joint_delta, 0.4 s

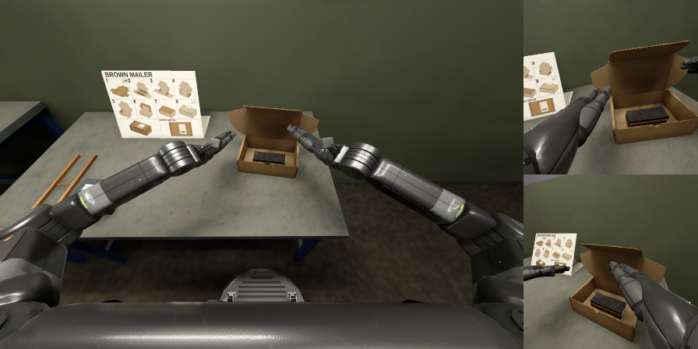R joints 43 52 -53 120 38 -42 77, 478 -91 187, 14 67 -73, 98 0 18, 30, tips 56 103 75, 27 144 97, 5 153 101, -18 145 98, -40 123 85. L joints 47 48 -59 115 31 -53 79, 504 108 144, 15 -50 -85, -99 -8 -13, 29, tips 56 -104 74, 27 -143 97, 5 -154 102, -17 -145 97, -40 -123 85. Torso joints 314. Base. Head 0 52. Camera 79 0 617, 59 0 -80, 0 -100 0

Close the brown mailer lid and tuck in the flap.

R440559558495550565628499t500500500i500499501m500501500r500499500l500500500 L528507535404731573466499t500500500i500500500m500500500r500500500l500500499 B500500500 E499500
